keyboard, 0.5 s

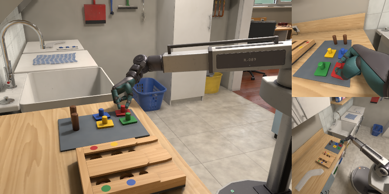R -91 418 933, 16 70 -70, -97 0 -22, 0, tips 15 34 122, 16 63 122, 6 33 80, -8 30 73, -17 30 64. Base. Camera 1339, 0 38 93, 100 0 0

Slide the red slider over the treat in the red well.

> r6 middle 1 -1 -5 ring 0 -1 -4 little 1 0 -4
